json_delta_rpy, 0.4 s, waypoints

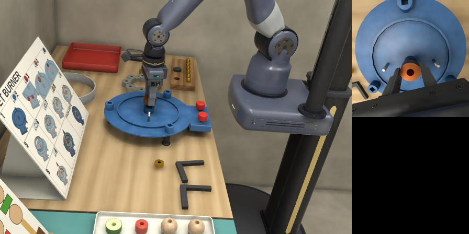R 457 91 102, 0 0 -100, 21 -98 0, 41. Base. Camera 486 1201 701, -9 -86 -51, -99 4 11

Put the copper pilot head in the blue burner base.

{"arm": {"position": {"x": 0.2, "y": -0.6, "z": -14.2}, "grip": 0.28}}
